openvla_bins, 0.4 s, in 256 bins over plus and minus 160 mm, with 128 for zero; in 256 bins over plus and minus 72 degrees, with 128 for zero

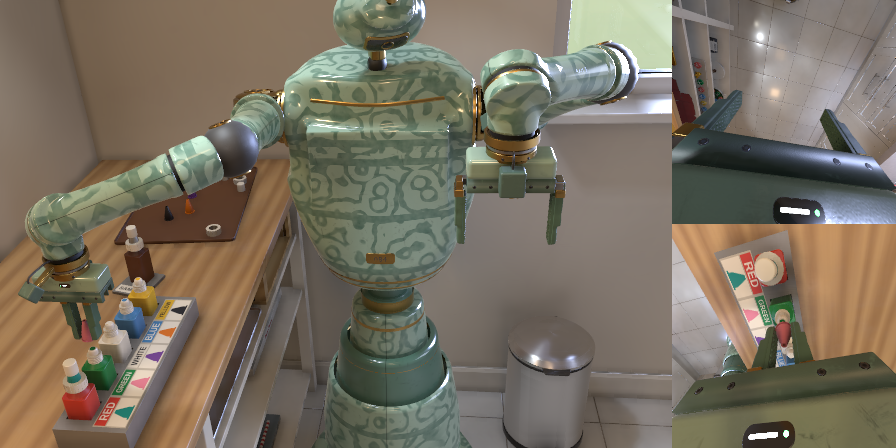R -415 178 1192, 6 87 48, -99 -1 14, 20. L 233 13 981, 6 87 49, 99 1 -14, 110. Base. Camera 1746, -6 -87 -49

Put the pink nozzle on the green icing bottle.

129 135 130 128 128 127 39 128 128 128 128 128 128 255 128 128 128
